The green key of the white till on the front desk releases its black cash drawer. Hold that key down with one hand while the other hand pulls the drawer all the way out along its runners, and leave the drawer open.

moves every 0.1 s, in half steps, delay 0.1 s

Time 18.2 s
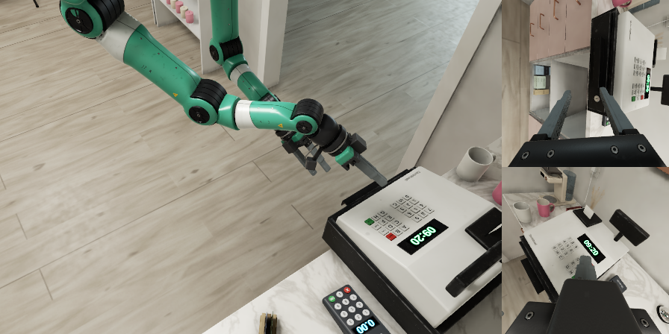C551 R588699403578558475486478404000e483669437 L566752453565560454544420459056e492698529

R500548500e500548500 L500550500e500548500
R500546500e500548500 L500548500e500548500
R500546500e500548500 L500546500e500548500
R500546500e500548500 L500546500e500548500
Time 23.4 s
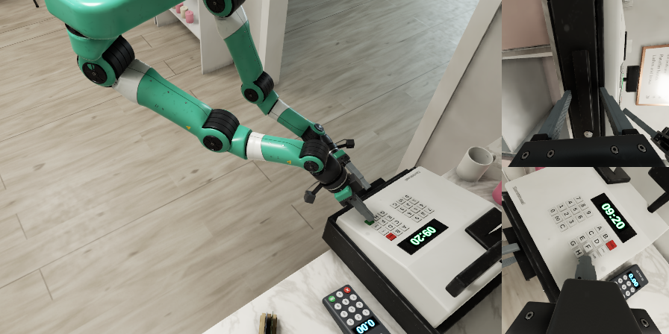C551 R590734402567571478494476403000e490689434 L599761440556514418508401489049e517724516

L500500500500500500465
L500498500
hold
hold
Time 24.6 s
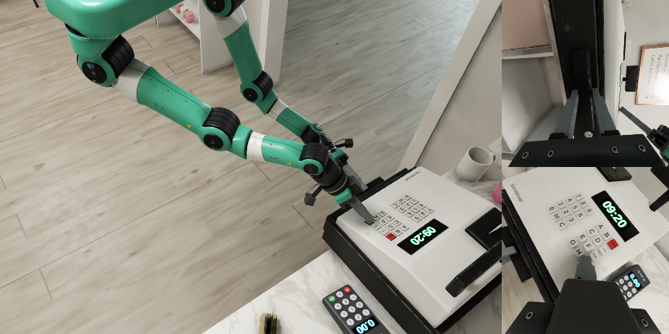C551 R590736401568570478494476403000e491687433 L598761441556513418508401489026e516724517

hold
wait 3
R501500498
R501502498
R501506498
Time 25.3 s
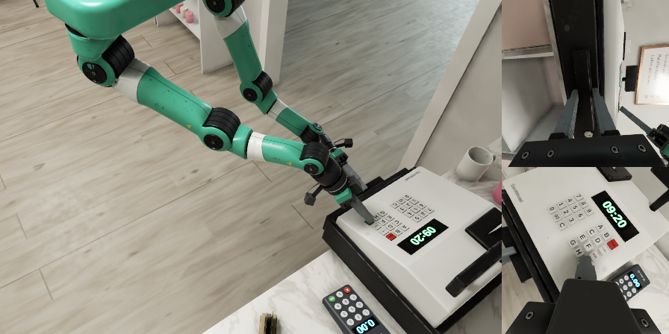C551 R590736401568571478494476403000e491688433 L598761441556513418508401489026e516725517

R502508496
hold
hold
hold
L495498507
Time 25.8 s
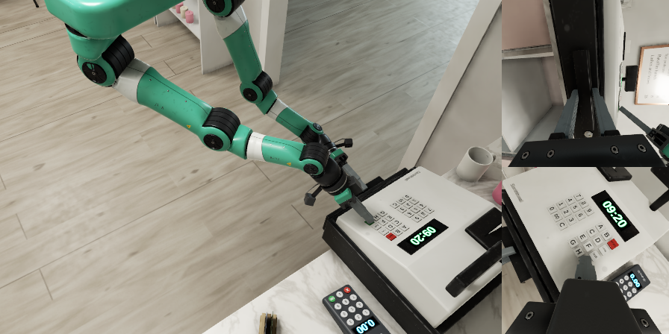C551 R590736401568570478494476403000e491688433 L598761441556513418507401489026e516725517

L483500525
L467500549
L455500566
L443500585
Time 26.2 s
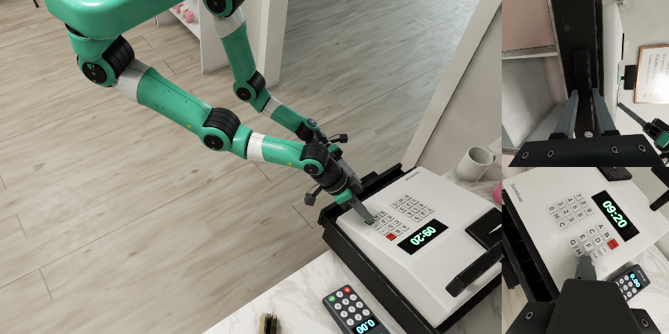C551 R590736401568571479494476403000e491688433 L593761448556513418508401489026e511727521

L433502598
L430502605
L430502605
L430504605
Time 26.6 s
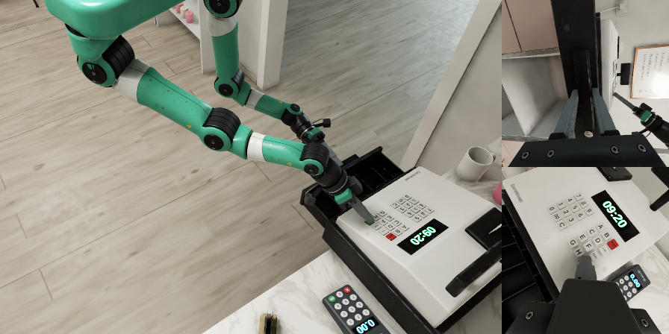C551 R590736401568571479494476403000e491688433 L581761466556513418507401490026e494730529

L431504604
L435504601
L438504593
L447504582
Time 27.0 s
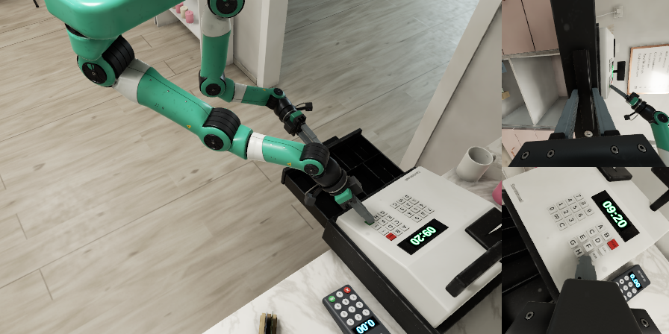C551 R590736401568571479494476403000e491688433 L567761485555512418507401490026e480729529

L454504570
L464504556
L471506544
L480506533
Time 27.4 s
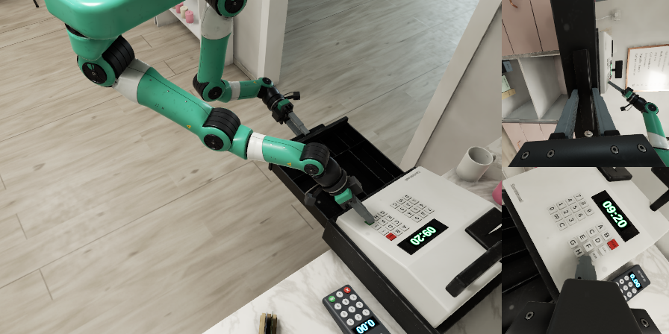C551 R590736401568571479494476403000e491688433 L559761498555512418507401490026e478729522

L486506524
L491506518
L493506512
hold
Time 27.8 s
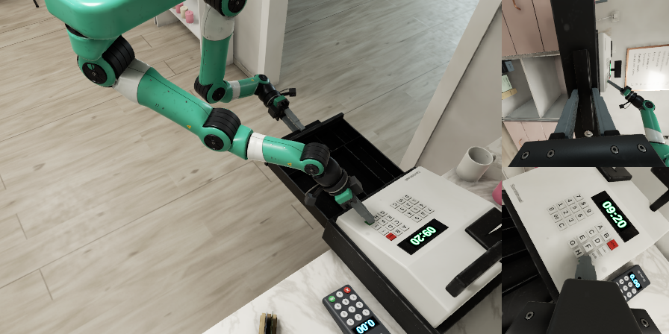C551 R590736401568570479494476403000e491688433 L556761502556512418507401491026e479729521

hold
hold
R497502501499502497500 L494506510504498502540
R497494503500502496500 L493506512504498502540
R496484505499502491500 L492504514504498502540
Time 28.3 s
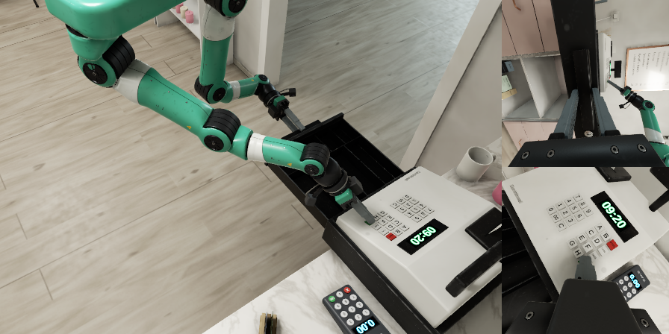C551 R590736401568570478493476403000e490688433 L556761502556512418507401490034e479729520

R495470507499502487500 L494502510501500503539
R497464507499504482500 L489502517503500503500
R494464510499504482500 L480506528505500504500
R496464509499504482500 L473514539516500509500
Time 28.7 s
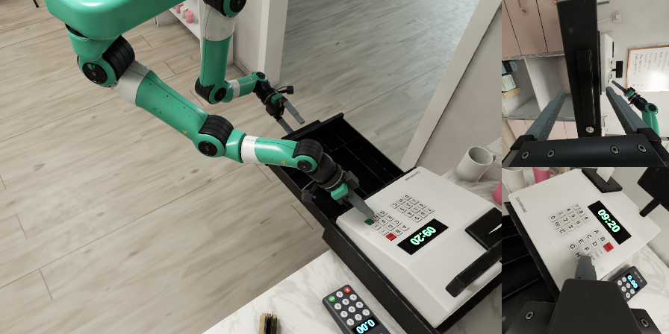C551 R589731402573564477489477403000e487695435 L554762506556514418508401489080e480729520

R494466508499502482540 L469526543525500517500
R495470507500502485540 L467542549532500522500
R495476507500502485540 L467554549535500525500
R495478507499504487540 L469562548535502525500
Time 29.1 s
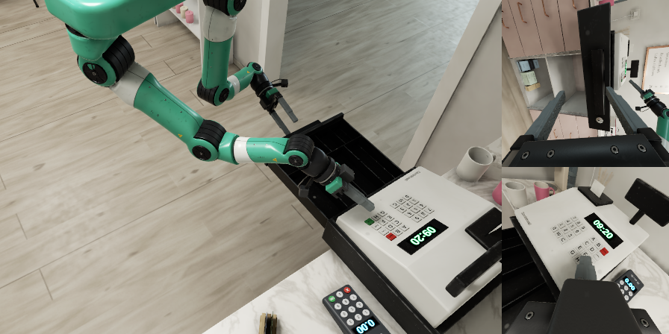C551 R588724404580555475485478404012e482703437 L547769515553536423520407471080e482728517

R495480507498502488540 L471566544537502526500
R494484504499502491540 L475566539536500523500
R497488501499502491539 L478560532534500523500
R497494501 L482548523529500519500
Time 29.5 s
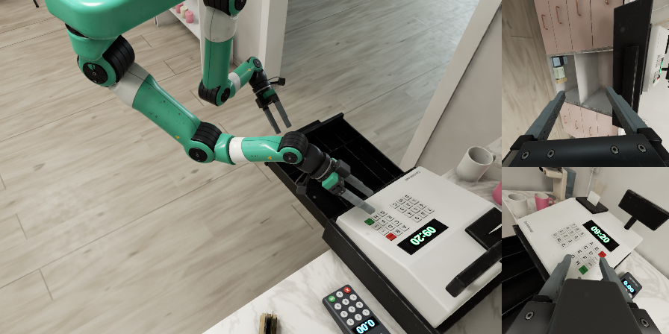C551 R587721405583550473482478404062e480705438 L543779522547557432532418453080e482729517

R499496502 L488534519522500515500
R500496500501500498500 L494520510513500510500
hold
hold
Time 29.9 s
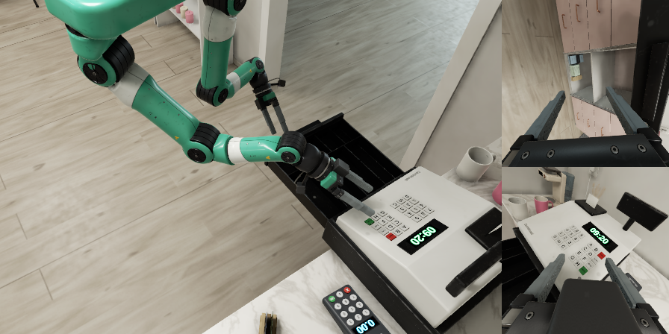C551 R587720405584548473481479404080e479706438 L541785525541569440539428443080e481728516

hold
hold
hold
hold
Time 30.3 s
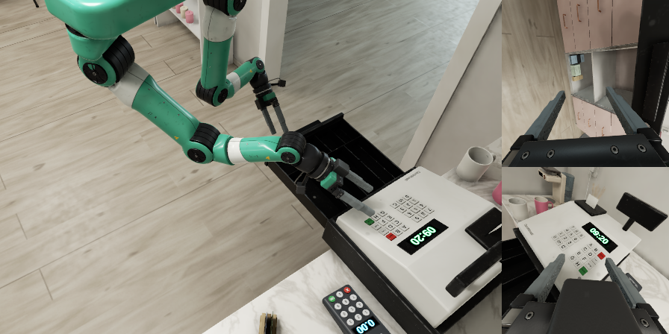C551 R587720405584548473481479404080e479706438 L541785525541569440539428443080e481728516

hold
hold
hold
hold
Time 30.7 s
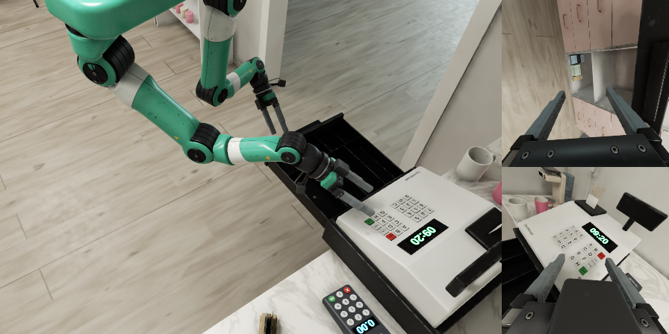C551 R587720405584548473481479404080e479706438 L541785525541569440539428443080e481728516

done
